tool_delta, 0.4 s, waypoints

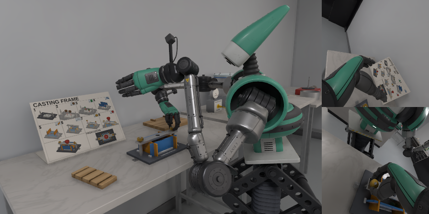R 50 357 1149, 1 100 0, 58 0 -82, 20, tips 13 28 124, 23 62 125, 6 65 125, -10 40 60, -21 40 54. L -100 81 841, -45 23 86, 86 -14 49, 96, tips 15 12 123, 21 -106 124, 4 -106 125, -13 -107 122, -28 -104 102. Base. Camera 455, -1 21 98, 100 4 0

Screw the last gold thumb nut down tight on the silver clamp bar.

R500502500500500540483t507529489i498487495m499484494r500501496l500501497 L500500500 B500500500
